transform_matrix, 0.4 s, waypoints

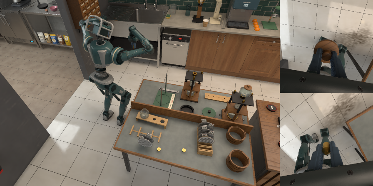R 310 -201 383, 1 0 -100, -1 -100 0, 17. L 312 201 396, 1 0 -100, 26 -96 1, 20. Base. Camera -1022 -1346 1480, 53 44 -73, 60 -80 -5
right matrix: 1.000 -0.006 0.005 0.310 -0.006 -1.000 0.003 -0.201 0.005 -0.003 -1.000 0.383; gripper: 0.017
left matrix: 0.965 0.263 0.013 0.312 0.263 -0.965 -0.005 0.201 0.011 0.008 -1.000 0.396; gripper: 0.020
base: 0.000 0.000 0.000

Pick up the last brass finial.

right matrix: 1.000 -0.006 0.006 0.309 -0.006 -1.000 0.003 -0.202 0.006 -0.003 -1.000 0.384; gripper: 0.000
left matrix: 0.965 0.263 0.014 0.312 0.263 -0.965 -0.005 0.201 0.012 0.008 -1.000 0.397; gripper: 0.009
base: 0.011 0.003 -0.007
